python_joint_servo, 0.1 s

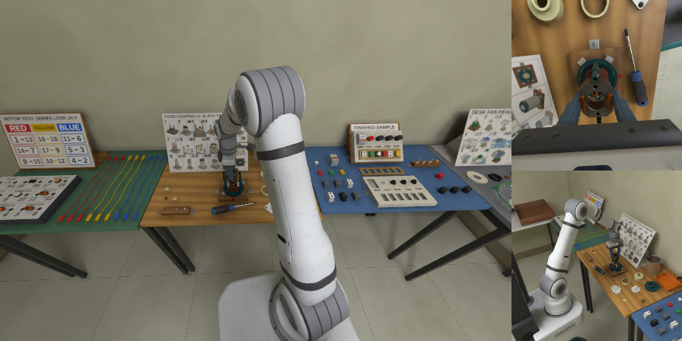R joints -13 30 103 0 48 113, 578 118 131, 0 0 -100, -98 18 0, 47. Torso joints 477. Base. Camera 3 133 710, 69 -15 -71, -21 -98 0
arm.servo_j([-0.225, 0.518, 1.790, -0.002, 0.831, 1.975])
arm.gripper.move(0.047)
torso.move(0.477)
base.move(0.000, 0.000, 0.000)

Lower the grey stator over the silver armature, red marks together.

arm.servo_j([-0.225, 0.522, 1.792, -0.002, 0.826, 1.975])
arm.gripper.move(0.037)
